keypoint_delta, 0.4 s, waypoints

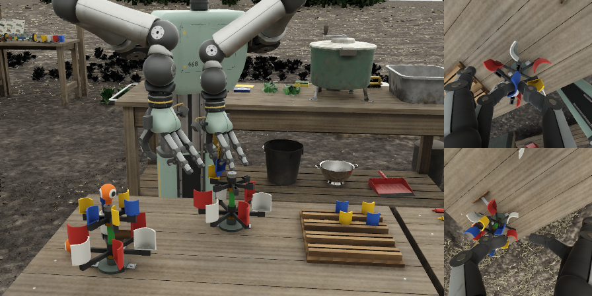R -147 416 1140, -1 100 1, 84 1 -54, 34, tips 0 -27 129, 23 102 129, 0 25 131, -23 101 131. L -8 481 1345, 6 100 -8, -71 10 70, 0, tips 0 8 144, 23 -78 145, 0 -7 146, -23 -88 141. Base. Camera 1550, 0 31 95, 100 -1 0

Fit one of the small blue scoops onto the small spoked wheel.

R501500500496500502503500497t500500500i500500501m500501500r500502498 L501508499499501502499501502t500486492i500500500m500523487r500499500 B500500500
